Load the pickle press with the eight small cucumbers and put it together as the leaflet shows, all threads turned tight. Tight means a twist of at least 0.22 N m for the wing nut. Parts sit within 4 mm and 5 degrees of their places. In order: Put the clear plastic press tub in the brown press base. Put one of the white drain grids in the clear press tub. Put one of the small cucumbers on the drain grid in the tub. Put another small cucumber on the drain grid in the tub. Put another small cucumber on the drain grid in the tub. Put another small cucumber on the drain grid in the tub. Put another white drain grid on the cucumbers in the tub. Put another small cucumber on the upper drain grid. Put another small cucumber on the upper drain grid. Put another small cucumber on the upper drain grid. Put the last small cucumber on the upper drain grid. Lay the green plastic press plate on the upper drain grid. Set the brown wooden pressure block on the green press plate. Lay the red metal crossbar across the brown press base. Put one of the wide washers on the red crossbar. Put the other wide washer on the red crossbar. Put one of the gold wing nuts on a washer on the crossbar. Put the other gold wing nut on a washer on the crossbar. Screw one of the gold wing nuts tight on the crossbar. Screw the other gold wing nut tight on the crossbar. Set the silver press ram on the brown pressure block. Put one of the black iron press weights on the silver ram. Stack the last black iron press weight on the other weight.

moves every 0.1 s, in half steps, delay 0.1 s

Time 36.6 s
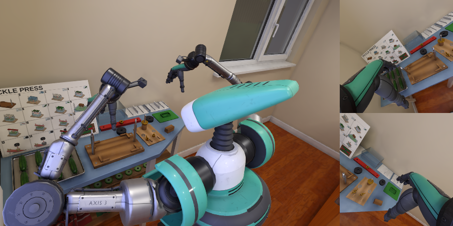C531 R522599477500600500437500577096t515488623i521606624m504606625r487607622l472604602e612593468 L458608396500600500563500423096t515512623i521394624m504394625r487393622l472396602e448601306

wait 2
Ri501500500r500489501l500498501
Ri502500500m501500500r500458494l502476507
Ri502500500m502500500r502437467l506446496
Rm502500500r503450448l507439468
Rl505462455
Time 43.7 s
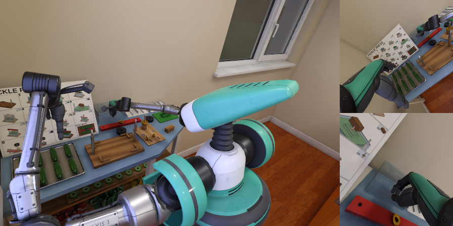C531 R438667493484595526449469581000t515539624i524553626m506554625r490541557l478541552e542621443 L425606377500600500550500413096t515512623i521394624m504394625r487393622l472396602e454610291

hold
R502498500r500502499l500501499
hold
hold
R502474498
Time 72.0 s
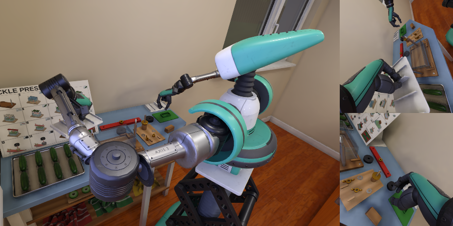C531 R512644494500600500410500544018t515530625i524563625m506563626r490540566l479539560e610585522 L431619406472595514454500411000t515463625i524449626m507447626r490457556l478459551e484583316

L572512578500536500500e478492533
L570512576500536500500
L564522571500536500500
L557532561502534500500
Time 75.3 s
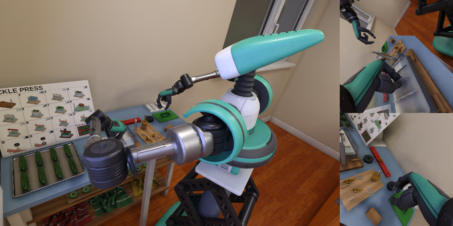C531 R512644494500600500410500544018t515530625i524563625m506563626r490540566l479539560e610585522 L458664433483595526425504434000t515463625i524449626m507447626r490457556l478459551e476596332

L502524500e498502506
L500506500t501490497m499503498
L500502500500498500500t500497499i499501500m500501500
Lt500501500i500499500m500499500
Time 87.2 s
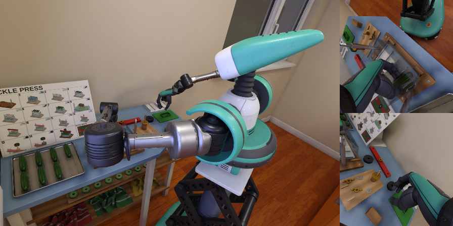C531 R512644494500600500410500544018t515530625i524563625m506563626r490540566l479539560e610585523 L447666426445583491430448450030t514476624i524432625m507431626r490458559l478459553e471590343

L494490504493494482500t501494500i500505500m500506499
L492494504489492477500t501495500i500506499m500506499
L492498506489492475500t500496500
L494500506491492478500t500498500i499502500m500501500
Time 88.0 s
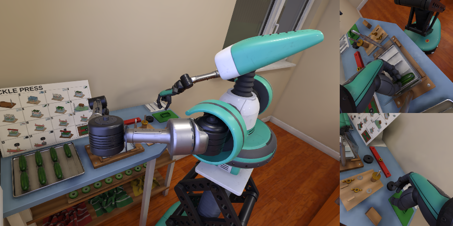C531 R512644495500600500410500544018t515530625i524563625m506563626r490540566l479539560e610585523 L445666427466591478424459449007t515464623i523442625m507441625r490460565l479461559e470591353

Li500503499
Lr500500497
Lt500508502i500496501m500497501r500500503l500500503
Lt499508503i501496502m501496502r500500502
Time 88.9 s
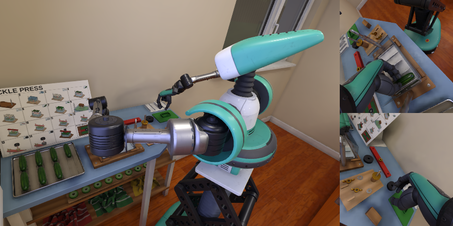C531 R512644494500600500410500544018t515530625i524563625m506563626r490540566l479539560e610585523 L445667427466591478424459449009t515465624i524441626m507441625r490460565l479461559e470592353

L502502502
L504502506500496498500
L504502506
L502502506500496500500
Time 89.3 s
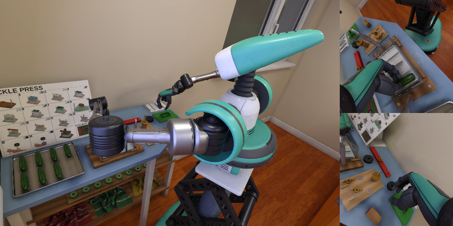C531 R512644494500600500410500544018t515530625i524563625m506563626r490540566l479539560e610585523 L446667428467592477425460448009t515465624i524441626m507441625r490460566l479461560e470592354

hold
L500502502
hold
hold
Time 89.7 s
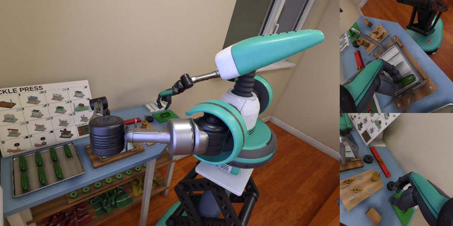C531 R512644494500600500410500544018t515530625i524563625m506563626r490540566l479539560e610585523 L446668428467592477425460447010t515466624i524441626m507441625r490460566l479461560e470592354

Lt500499500
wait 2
L500492500
L500486500
L500488500
hold
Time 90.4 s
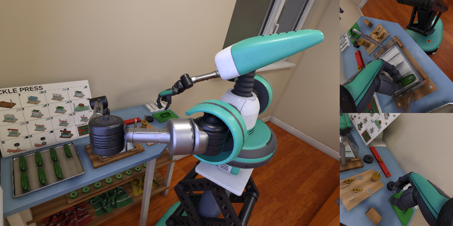C531 R512644494500600500410500544018t515530625i524563625m506563626r490540566l479539560e610585523 L446666428467591477425460447009t515465624i524441626m507441625r490460566l479461560e470592354

hold
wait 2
L498496498
L494494494498502500500
L494500494
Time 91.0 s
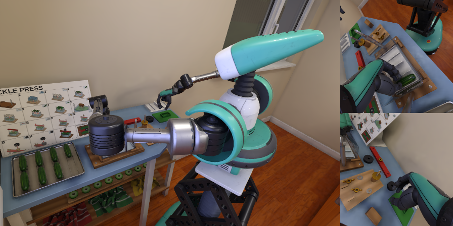C531 R512644495500600500410500544018t515530625i524563625m506563626r490540566l479539560e610585523 L446665428467591477425460447009t515465624i524441626m507441625r490460566l479461560e470591354

L498508498
L500508500
hold
hold
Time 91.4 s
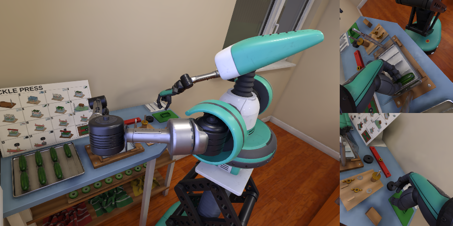C531 R512644494500600500410500544018t515530625i524563625m506563626r490540566l479539560e610585523 L445666428467591476425459448009t515465624i524441626m507441625r490460566l479461560e470592354

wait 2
L500500500
L500502500
hold
L500502500
L502502502
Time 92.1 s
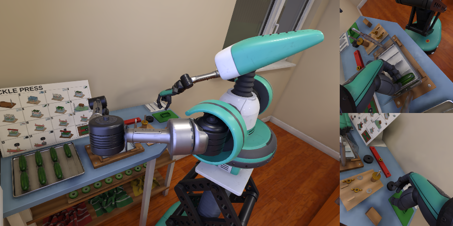C531 R512644494500600500410500544018t515530625i524563625m506563626r490540566l479539560e610585523 L445667428467591476425459448009t515465624i524441626m507441625r490460566l479461560e470592354

L506502502502498500500
L506502502
L504502500
hold
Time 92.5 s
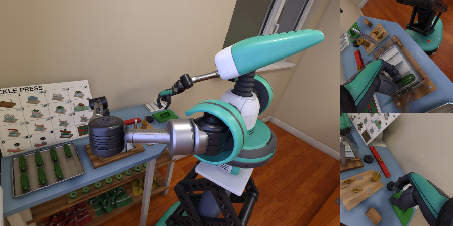C531 R512644494500600500410500544018t515530625i524563625m506563626r490540566l479539560e610585523 L446667428467592477425460447009t515465624i524441626m507441625r490460566l479461560e470592354

L502502500
hold
hold
L500502500
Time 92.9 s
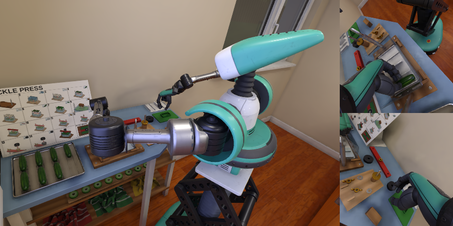C531 R512644494500600500410500544018t515530625i524563625m506563626r490540566l479539560e610585523 L446668428467591477425460447010t515466625i524441626m507441625r490460566l479461560e470592354

hold
hold
L500492500
L500486500
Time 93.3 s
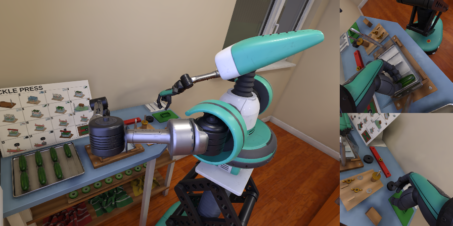C531 R512644494500600500410500544018t515530625i524563625m506563626r490540566l479539560e610585523 L446668428467591477425460447010t515466625i524441626m507441625r490460566l479461560e470592354

L500488500
hold
hold
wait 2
L496496498
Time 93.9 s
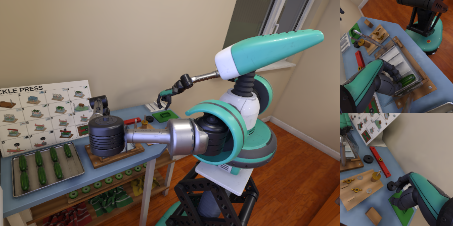C531 R512644494500600500410500544018t515530625i524563625m506563626r490540566l479539560e610585523 L446666428467592477425460447009t515465625i524441626m507441625r490460566l479461560e470592353

L494492496498502502500
L494498498
L498508500
hold
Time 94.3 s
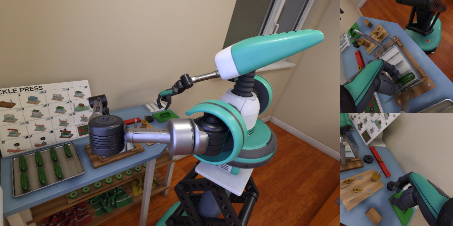C531 R512644494500600500410500544018t515530625i524563625m506563626r490540566l479539560e610585523 L445665428466591476425459448009t515465625i524441626m507441625r490460566l479461560e470591354

L500504500
L500500500
hold
hold
hold
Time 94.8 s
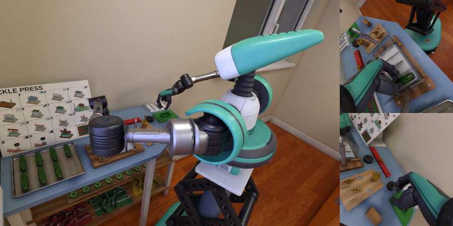C531 R512644494500600500410500544018t515530625i524563625m506563626r490540566l479539560e610585523 L445666428466591476425459448009t515465625i524441626m507441625r490460566l479461560e470592354

hold
L500500498
L500502498
hold
L502502502
L504502502
L504502502500498498500
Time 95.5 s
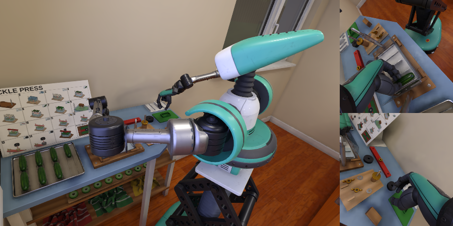C531 R512644494500600500410500544018t515530625i524563625m506563626r490540566l479539560e610585523 L445667428466591476425459448009t515465625i524441626m507441625r490460566l479461560e470592354

L504502502
L504502502
L504502500
L502502500
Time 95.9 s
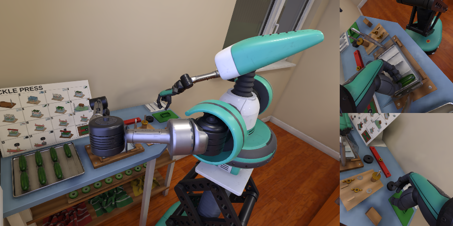C531 R512644494500600500410500544018t515530625i524563625m506563626r490540566l479539560e610585523 L446667428467591476425459447009t515465625i524441626m507441625r490460566l479461560e470593354

L500502500
L500502500
hold
hold
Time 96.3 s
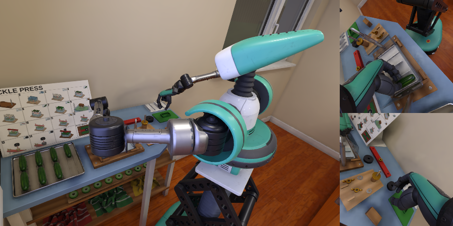C531 R512644494500600500410500544018t515530625i524563625m506563626r490540566l479539560e610585523 L446668428467591476425459447010t515465625i524441626m507441625r490460566l479461560e470593354

L500494498
L500488498
L500488500
hold
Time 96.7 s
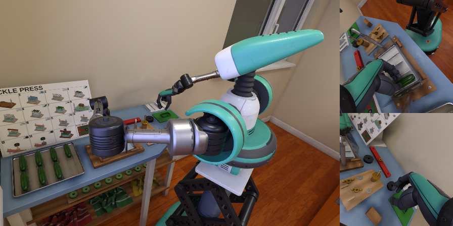C531 R512644494500600500410500544018t515530625i524563625m506563626r490540566l479539560e610585523 L446666428467591476425459447009t515465625i524441626m507441625r490460566l479461560e470592354

hold
hold
hold
L500478500
L500452500
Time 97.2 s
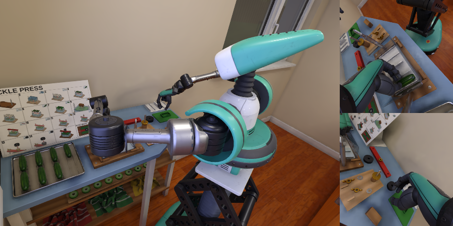C531 R512644495500600500410500544018t515530625i524563625m506563626r490540566l479539560e610585523 L446664428467591476425459447009t515465625i524441626m507441625r490460566l479461560e470592354

L500422500
L502404500e501462488
L502394500e502456492
L500392498
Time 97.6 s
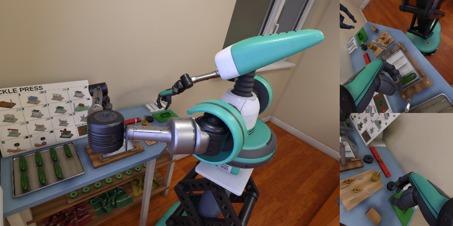C531 R512644494500600500410500544018t515530625i524563625m506563626r490540566l479539560e610585523 L446648428467591476425459447009t515465625i524441626m507441625r490460566l479461560e470587352

L496394494500500500500
L489402491500496500500
L487434489502486500500
L487468489504474498500t500502500i500498500m500498500
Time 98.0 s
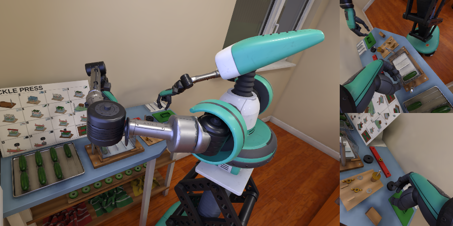C531 R512644495500600500410500544018t515530625i524563625m506563626r490540566l479539560e610585522 L445626427467591476427459445009t515465625i524441626m507441625r490460566l479461560e470579351

L485488489504466498500t500508500i500492500m500492500e503492484
L485496489504462500500t500513500i500488500m500488500
L487500489504464500500
L487500489506464500500
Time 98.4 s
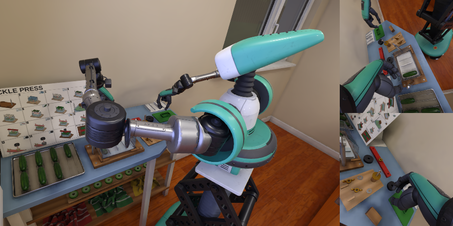C531 R512644494500600500410500544018t515530625i524563625m506563626r490540566l479539560e610585522 L442624424476593471445462425031t515476625i524430626m507430626r490460566l479461560e471578346

L487502489506464500500
L487506487506464500500
L487508487506464500500
L485508487506464500500
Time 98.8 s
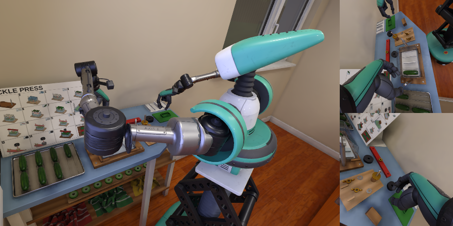C531 R512644494500600500410500544018t515530625i524563625m506563626r490540566l479539560e610585523 L440625422483594470464466413035t515478624i524429626m507429626r490460566l479461560e472579342

L483510487504464500500
L483512485504464500500
L485514485506464500500e507500478
L485514485506464500500e509498475
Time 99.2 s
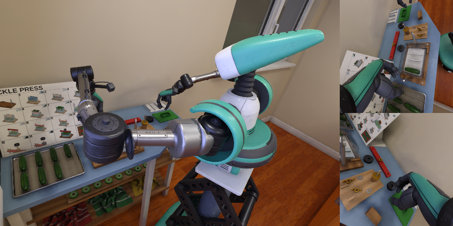C531 R512644495500600500410500544018t515530625i524563625m506563626r490540566l479539560e610585522 L437628419492595470489469405035t515478624i524429626m507429626r490460566l479461560e473580337

L483512483506464500500
L483512483506464500500
L485512485506462500500
L485514485504464500500
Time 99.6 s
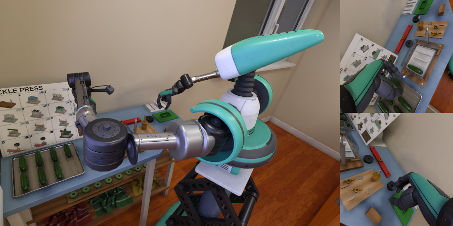C531 R512644494500600500410500544018t515530625i524563625m506563626r490540566l479539560e610585523 L433631415500596473515474405035t515478624i524429626m507429626r490460566l479461560e475581332

L485514485504464500500
L483514483506464500500
L485514483506464500500
L485514483506464500500
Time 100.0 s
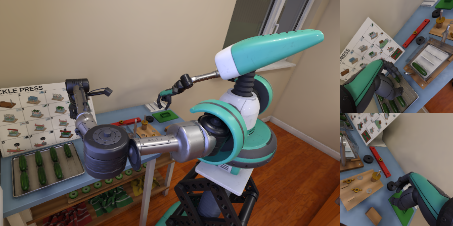C531 R512644495500600500410500544018t515530625i524563625m506563626r490540566l479539560e610585523 L430634412508597478540477411035t515478624i524429626m507429626r490460566l479461560e477582328

L485512485504464500500
L485512485502464502500
L485514485502464504500
L485514485502464506500
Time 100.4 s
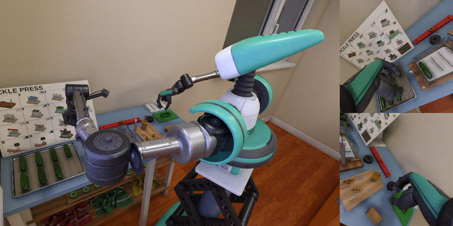C531 R512644494500600500410500544018t515530625i524563625m506563626r490540566l479539560e610585523 L427637409512598484563480425035t515478624i524429626m507429626r490460566l479461560e478583325

L485512485500464506500e504496494
L485512483500464506500
L487512485500462506500
L487516485500462506500
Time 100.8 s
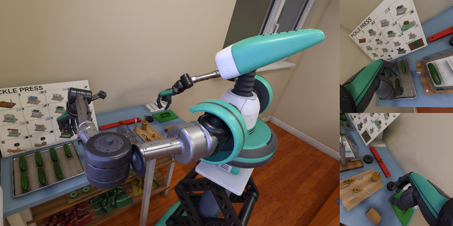C531 R512644494500600500410500544018t515530625i524563625m506563626r490540566l479539560e610585522 L424640406512599488582483445035t515478624i524429626m507429626r490460566l479461560e479583323

L485514485500464506500
L487514485500464506500
L487512485500464506500
L487512485500464506500
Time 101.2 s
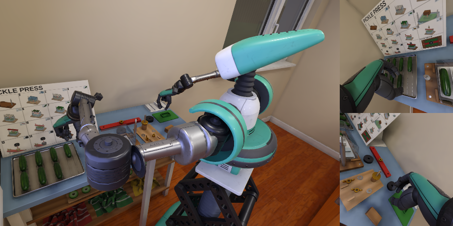C531 R512644494500600500410500544018t515530625i524563625m506563626r490540566l479539560e610585522 L421643403511599492594487469035t515478624i524429626m507429626r490460566l479461560e479584323

L487512485500464506500
L487514485500464504500
L485514485500464504500
L485512487500464506500e491496517
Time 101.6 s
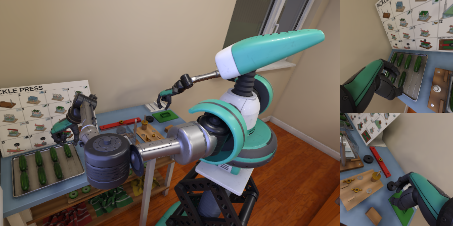C531 R512644494500600500410500544018t515530625i524563625m506563626r490540566l479539560e610585522 L418646399509599495599491496035t515478624i524429626m507429626r490460566l479461560e479585324

L489512487500464506500
L491512486500464506500
L491514488500464506500
L491512490500464506500
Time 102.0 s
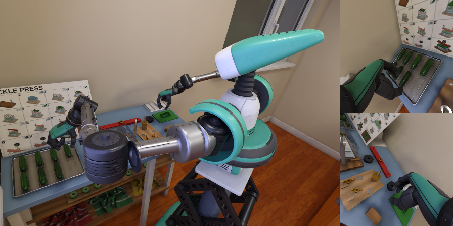C531 R512644494500600500410500544018t515530625i524563625m506563626r490540566l479539560e610585522 L415649397506600498597495523035t515478624i524429626m507429626r490460566l479461560e477585327

L491512490500462506500
L494512492500464504500
L494512492500464504500
L494516494500466506500
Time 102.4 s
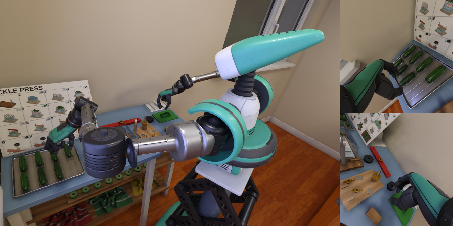C531 R512644494500600500410500544018t515530625i524563625m506563626r490540566l479539560e610585522 L413651395502600499588498548035t515478624i524429626m507429626r490460566l479461560e475586332

L489542489500478504500
L483568481e495514514
L485568485
L494550492
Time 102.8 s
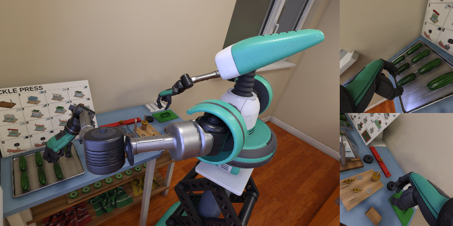C531 R512644494500600500410500544018t515530625i524563625m506563626r490540566l479539560e610585522 L410662392500600500580500560035t515478624i524429626m507429626r490460566l479461560e473589336

L500526498
L502508500
hold
hold
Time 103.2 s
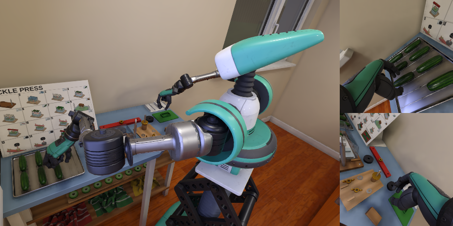C531 R512644494500600500410500544018t515530625i524563625m506563626r490540566l479539560e610585522 L410667392500600500580500559035t515478624i524429626m507429626r490460566l479461560e473591337

hold
L494510498500502500500
L488522497
L488532497500502500500
L490534499500504500500
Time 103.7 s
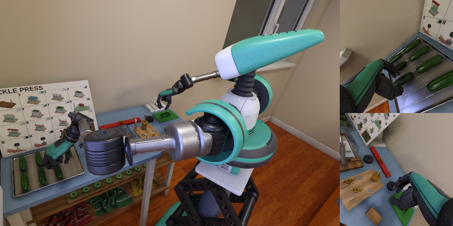C531 R512644494500600500410500544018t515530625i524563625m506563626r490540566l479539560e610585523 L408669391500600500581500559035t515478624i524429626m507429626r490460566l479461560e473591338

L494532498
L498526498
L500512500
hold
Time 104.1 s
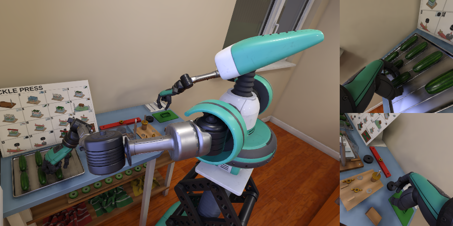C531 R512644494500600500410500544018t515530625i524563625m506563626r490540566l479539560e610585523 L407676391500600500582500557035t515478624i524429626m507429626r490460566l479461560e473594340

L500500500
Lt500496500i500504500m500503500
Lt500494500i500507500m500506500
hold
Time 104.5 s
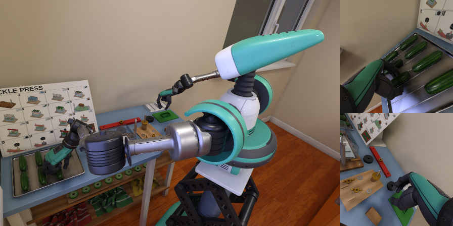C531 R512644494500600500410500544018t515530625i524563625m506563626r490540566l479539560e610585523 L407677391500600500582500557031t515476624i524431626m507430626r490460566l479461560e473594340

Lt500495500i499507500m500506500
Lt500498500i499501499m500501499
Lt501496499i499504499m499503499
Lt501491498i499506498m499504498r500499498l500500498
